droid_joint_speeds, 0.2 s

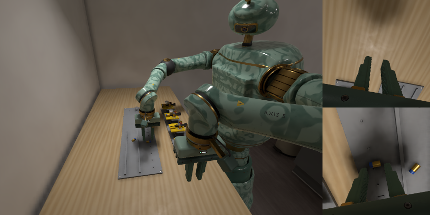R joints 95 -1 -102 66 -117 92 -51, 525 42 30, 0 0 -100, 100 2 0, 29. L joints 123 73 -113 115 129 -104 -16, 429 365 147, 0 -1 -100, 100 0 0, 18. Torso joints 282. Base. Camera 567 620 495, -16 -87 -47, -99 17 1

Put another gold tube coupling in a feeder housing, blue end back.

[-0.07, 0.00, -0.02, -0.02, -0.02, -0.07, 0.02, 0.74, 0.00, 0.00, 0.00, 0.00, 0.00, 0.00, 0.00, 0.83, 0.000, 0.000, 0.000, 0.00]
